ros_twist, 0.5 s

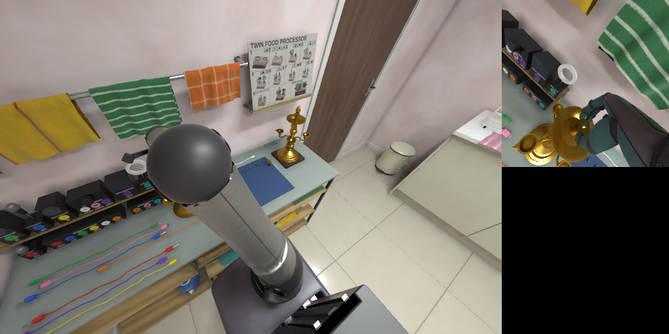R 596 172 1141, 0 0 -100, 99 17 0, 24, tips 15 28 124, 24 66 126, 6 67 125, -10 40 65, -22 39 59. Base. Camera 10 114 1656, 58 -35 -74, -52 -86 0

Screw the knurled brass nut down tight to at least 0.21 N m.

twist: {linear: {x: 0.000, y: -0.001, z: -0.002}, angular: {x: -0.01, y: 0.01, z: -0.84}}
gripper: {position: 0.008}
thumb: {thumb_x: 0.000, thumb_y: 0.003, thumb_z: -0.001}
index: {index_x: -0.001, index_y: -0.004, index_z: -0.001}
middle: {middle_x: 0.000, middle_y: -0.002, middle_z: 0.000}
ring: {ring_x: 0.000, ring_y: 0.000, ring_z: -0.008}
little: {little_x: 0.002, little_y: 0.000, little_z: -0.005}
cmd_vel: {linear: {x: 0.000, y: 0.000}, angular: {z: 0.000}}
